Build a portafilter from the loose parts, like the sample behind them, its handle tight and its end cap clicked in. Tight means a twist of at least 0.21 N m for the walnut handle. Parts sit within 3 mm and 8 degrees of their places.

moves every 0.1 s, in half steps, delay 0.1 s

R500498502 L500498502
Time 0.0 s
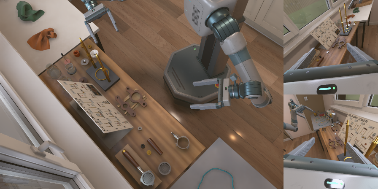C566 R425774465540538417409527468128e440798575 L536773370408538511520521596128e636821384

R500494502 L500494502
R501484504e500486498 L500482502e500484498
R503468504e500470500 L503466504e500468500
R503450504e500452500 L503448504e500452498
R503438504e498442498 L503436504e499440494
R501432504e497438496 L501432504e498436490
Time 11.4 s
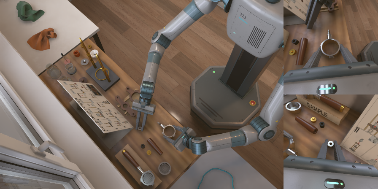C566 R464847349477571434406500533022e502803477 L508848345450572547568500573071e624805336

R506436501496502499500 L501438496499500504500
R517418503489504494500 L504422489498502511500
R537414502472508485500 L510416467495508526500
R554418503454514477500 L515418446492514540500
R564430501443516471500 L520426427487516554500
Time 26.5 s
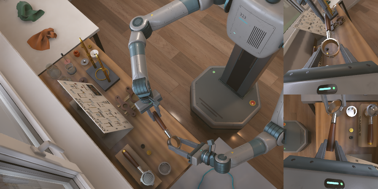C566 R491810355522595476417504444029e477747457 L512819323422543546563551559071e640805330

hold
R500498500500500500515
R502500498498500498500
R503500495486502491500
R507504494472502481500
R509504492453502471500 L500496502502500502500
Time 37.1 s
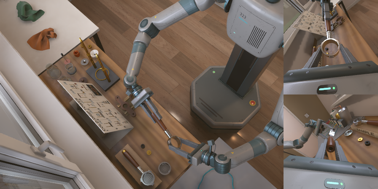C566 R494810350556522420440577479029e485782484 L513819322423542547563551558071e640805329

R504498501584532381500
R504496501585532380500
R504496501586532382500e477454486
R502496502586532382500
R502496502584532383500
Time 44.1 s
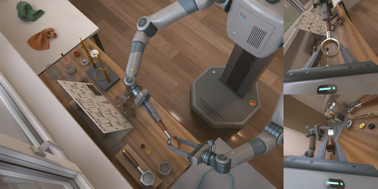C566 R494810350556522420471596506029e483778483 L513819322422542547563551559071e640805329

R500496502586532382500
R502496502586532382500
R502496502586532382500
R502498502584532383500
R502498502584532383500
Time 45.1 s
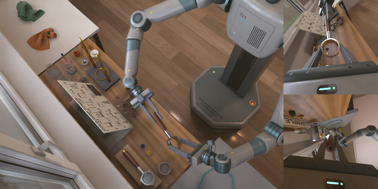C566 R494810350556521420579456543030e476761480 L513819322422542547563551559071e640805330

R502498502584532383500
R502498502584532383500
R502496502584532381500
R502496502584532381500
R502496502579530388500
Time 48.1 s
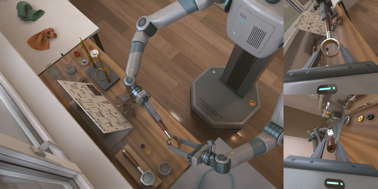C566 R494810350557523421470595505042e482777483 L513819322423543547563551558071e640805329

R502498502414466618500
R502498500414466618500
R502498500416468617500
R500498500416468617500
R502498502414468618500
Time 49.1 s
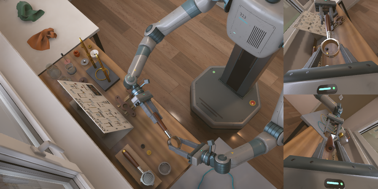C566 R494810350556522420456426449042e493792481 L513819322423543547563551558071e640805329

hold
hold
hold
R500496502505502493500
R500496502527512462500
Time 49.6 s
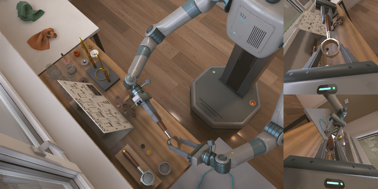C566 R494810350556522420466418453029e494794480 L513819322422542547563551559071e640805329

R500496502554522424500
R502496500574530395500e476470503
R502496500582532383500
R502496502584532381500
R502498502584532381500
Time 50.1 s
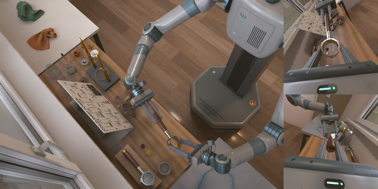C566 R494810350556522420422480440029e490789482 L513819322422542547563551559071e640805329

R502496502584532383500
R502496502586532382500
R502496502585532380500
R502498502585532380500e476458491
R502498502584532381500
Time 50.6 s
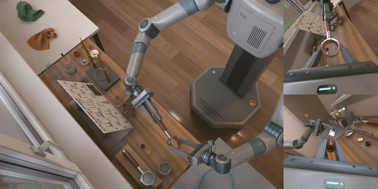C566 R494810350556522420440577480029e485782483 L513819322422542547563551559071e640805330

R502496502584530381500
R502496502584530381500
R502496502584532383500
R502496502584532383500
R502496502584532383500
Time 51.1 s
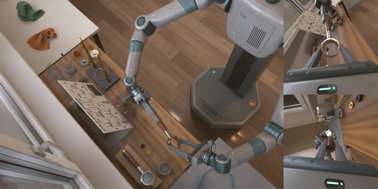C566 R494810349556522420534582546029e480772482 L513819322422542547563551559071e640805330

R502496502584532381500e482454481
R502496502585532380500
R502496502585532380500
R502496502584530383500
R502498502584530383500
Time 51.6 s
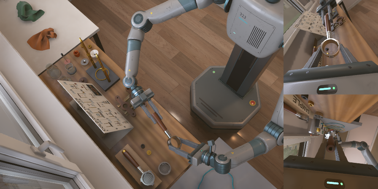C566 R494810349556521420582498557029e477764480 L513819322422542547563551559071e640805330

R502496502584530383500
R502496502584530381500
R502496502584530381500
R502496502584530381500
R502496502585532380500
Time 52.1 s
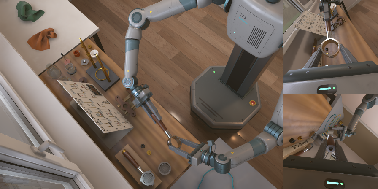C566 R494810349556521420546412509030e474754477 L513819322423542547563550559071e640805330

R502498502585532378500
R502498502580532385500
R502496502556522417500
R502496502530512457500
hold
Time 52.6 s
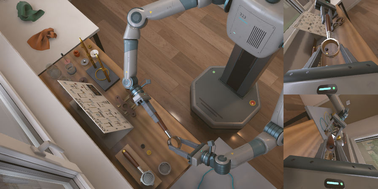C566 R494810349556522420470415456030e473746472 L513819322423542548564550559071e639805329

hold
hold
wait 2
R502496502502500498517
hold
R502498502
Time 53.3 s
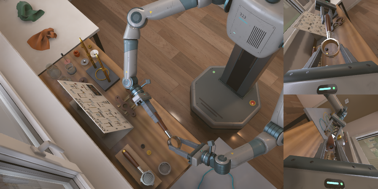C566 R494810349556522420467417454046e473745471 L513819322423542547564551558071e640805329

hold
R496496509e500498498
R486492523e497490507
R474486542e494482520
R463482559e492476530
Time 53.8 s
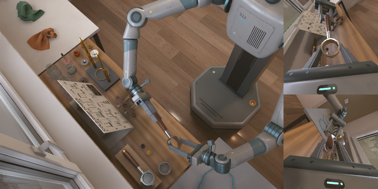C566 R493810351556522420466418454046e473744472 L513820322423543547563551558071e640805329

R458482574500500500510
R457488587
R472502592500500500529 L498492500496498501500
R492518591 L490488500487498499500
R508530580 L479480498474494495500
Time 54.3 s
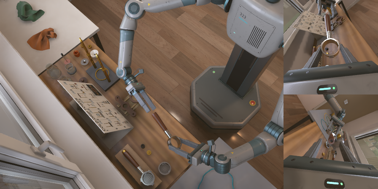C566 R485807366556522420466418454077e471739483 L512819322423543546563551558071e640805329

R515528562 L469474496462494492500
R512520540 L460466494449492490500
R508508521 L454462493440492486500e446462474
R506502507500500500503 L451456492435492483500e428454478
L451452490432494479500e412446481
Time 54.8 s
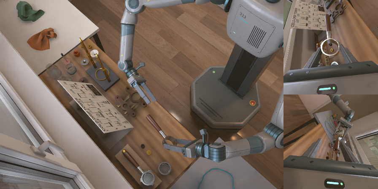C566 R486813379556522420466418454077e471742493 L504814321426563523566563541071e632797324

L450450488434496475500e401436484
L452448487435496473500e390428490
L452448487436498468500e381420498
L455448489438498466500
L455446491439500462500e375392509
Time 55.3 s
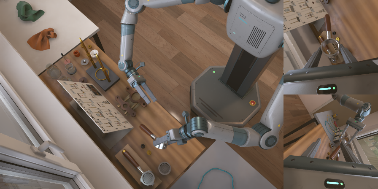C566 R486813379556522420466418454080e471742494 L494805318439578487577562513071e614785322

L456446493442500459500e375364509
L458444492444500454500e373342518
L459444490447500452500e371330537
L461444490451498449500e371338568
L463444489455498450500e377364595
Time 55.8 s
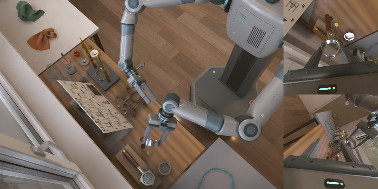C566 R486813379556522420466418454080e471742494 L482794317470580448595529490071e581749328

L470464494462498457500e399410605
L481500496474500471500e424456589
L491532498487500484500e455492560
L500544498494500493500e481512535
R504498499 L504534499
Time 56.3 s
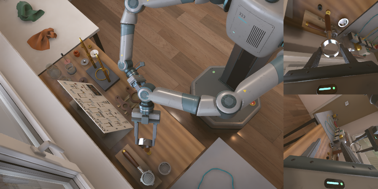C566 R486813379556522420466418454080e471741493 L477792315490571430599502488071e567737343

L503518504
hold
hold
hold
hold
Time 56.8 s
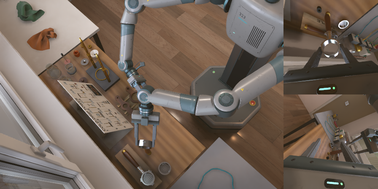C566 R486813379556522420466418454080e471741494 L476796315491571430599500488071e566739345

hold
L506496501
R504496499 L508496500498500500500
L508496498
hold
hold
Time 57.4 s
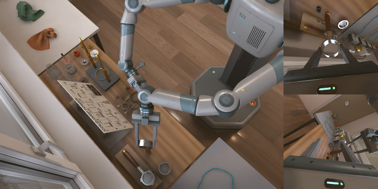C566 R486813379556522420466418454080e471741494 L477797315491570430599500488071e566739344

hold
L507502503
L508508500
L508512500
L506512499
L504510501
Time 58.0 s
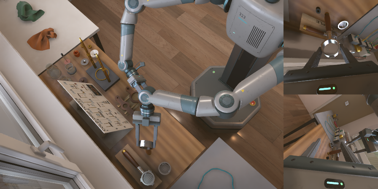C566 R486813379556522420466418454080e471741494 L478799315491571430599500488071e567740344

L502512502
L502514502
L504518501
L504526501
L504536499
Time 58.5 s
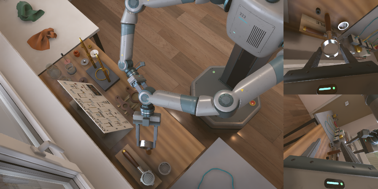C566 R486812379556522420466418454080e471741493 L478800315491570429599500488071e566741345

L504540497
L504546497
L504546499
hold
hold
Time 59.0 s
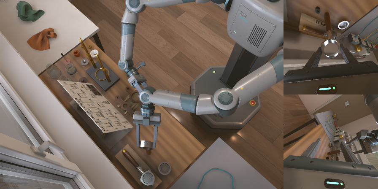C566 R487812379556522420466418454080e471742493 L478801315491568427599500488071e566742346

L504530499
L504512499
L504492499
L506472501
L507456503
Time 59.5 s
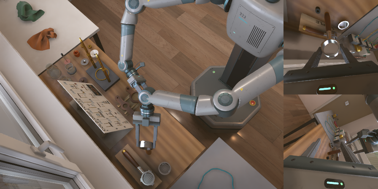C566 R486813378556522420466418454080e471742493 L477801314491569428599500488071e566742346

L506444501
L507460505
hold
hold
L502496500
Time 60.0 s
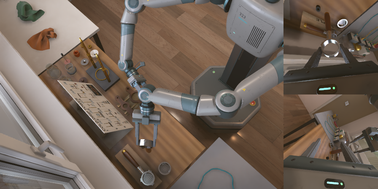C566 R486812379556522420466418454080e471741494 L478794315491571430599500488071e567737343

hold
hold
hold
hold
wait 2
L511492504505494505500
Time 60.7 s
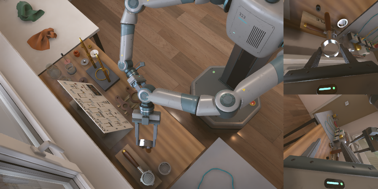C566 R486813379556522420466418454080e471741494 L478794315491571430599500488071e567737343

L517490505512486510500
L528486506522474518500
L535488509529464523500
L541490510534456528500
L546494513539448529500e528516468
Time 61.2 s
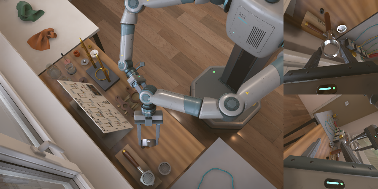C566 R486813379556522420466418454080e471741494 L482792316494579439599511504071e569736339

L550498512539444529500e526524468
L550506514540440524500
L548514517539438521500
L548522517541436518500
L548530517538436515500
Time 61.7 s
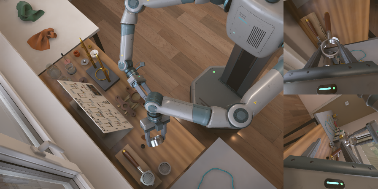C566 R486813379556522420466418454080e471741493 L491794319499593463584521551071e576741332

L550536514537436511500
L550546514538436506500
L550554514538436506500e534542477
L549570508533450512500e558556464
L549584500529466521500
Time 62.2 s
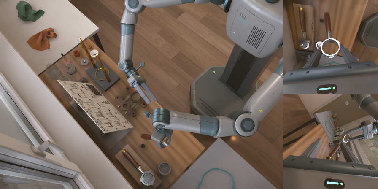C566 R486813379556522420466418454080e471741493 L501804322503600492548506588071e583750326

L549596490525484534500
L550600484523494544500
L549600482523498552500
L548600484524500558500
L540596488524500558500
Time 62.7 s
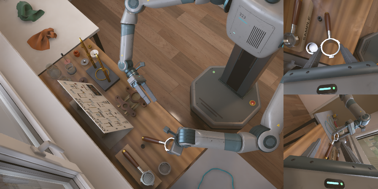C566 R486813379556522420466418454080e471741494 L512828319470595512537500593071e617775314

L531592490522502555500
L519580494518502547500
L511568496514500540500
L507552496510500531500
L504536497506500521500
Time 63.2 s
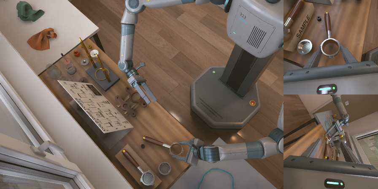C566 R486813379556522420466418454080e471742494 L516844318442578524538499592071e638790316

L504522499502500512500
hold
hold
L502500500
hold
L502500500500500498517
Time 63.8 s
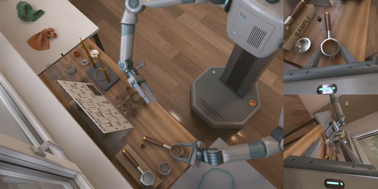C566 R486813379556522420466418454080e471742493 L516848318436572526538500592071e643795319

hold
hold
hold
L502496502
L508480498
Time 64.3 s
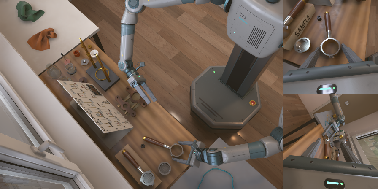C566 R486813379556522420466418454080e471742493 L516848317437573526538500592088e642795319

L515462495
L519436484500494502500
L512422471500488502497e514480481
L480428441500470502500
L446446417500452502500
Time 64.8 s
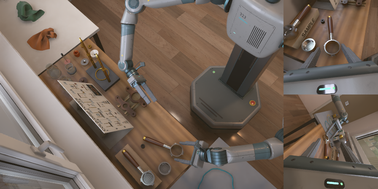C566 R486813379556522420466418454080e471742493 L519838314435573523534500594085e646792316

L426464407501444504500
L429474413501446506500
L443480430501456506500
L461486449501468504500
L477490470499480504500
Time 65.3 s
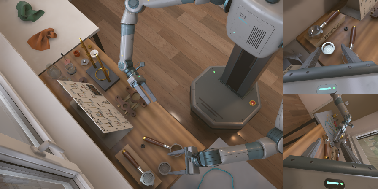C566 R486813379556522420466418454080e471742493 L505831296430571499498499600085e636791317

hold
hold
hold
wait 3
L500500500
hold
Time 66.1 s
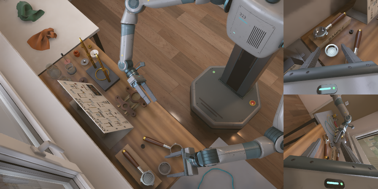C566 R486813379556522420466418454080e471742493 L503830294429570494492500600085e633791318

hold
hold
L498510500
L492524502
L488540500
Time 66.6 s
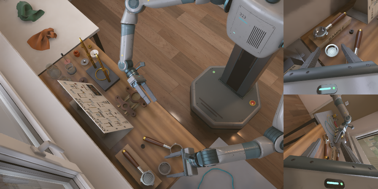C566 R486813379556522420466418454080e471742493 L502832293429570495492500600085e633791318

L484544501
L486542501
L488536500
L490530500
L490524500
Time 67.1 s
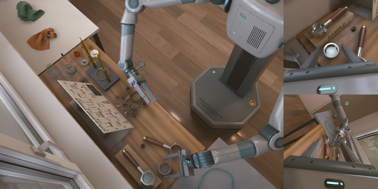C566 R486813379556522420466418454080e471742493 L499841293429570495492500600085e629793321

hold
hold
hold
L502498502498502500460
L502498502500502500460
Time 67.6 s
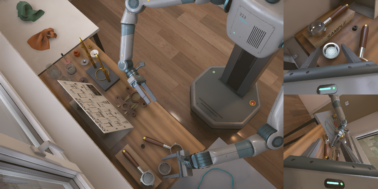C566 R486813379556522420466418454080e471742493 L497844293429570495492500600085e627794323

L502498500500500500460
L502498500500500500490
L502498500500500500490
L502498502500500500490
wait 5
L502480502
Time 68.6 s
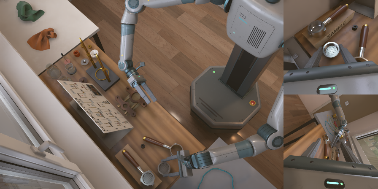C566 R486813379556522420466418454080e471742493 L497844293429570495493500600068e627794323

L502462502
L507436507
L516424519
L538432547498500500500
L557452576
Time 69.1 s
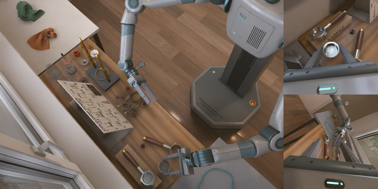C566 R486813379556522420466418454080e471742493 L499833295429570494492500600068e629792320

L572472593
L573480597498502502500
L565494587
L553510569
L534526544500500500500
